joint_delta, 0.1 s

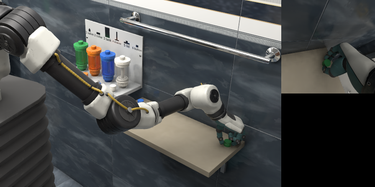R joints 19 41 62 14 -56 52, 465 -640 18, 7 5 -100, 50 -86 0, 23, tips 15 27 124, 24 64 125, 7 66 125, -10 40 66, -21 39 59. Torso joints 357. Base. Camera -641 -845 760, 79 39 -46, 45 -89 2

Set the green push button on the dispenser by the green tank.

R500500500500500500483t500506499i500497500m500496500r500500499l500501499 B500500500
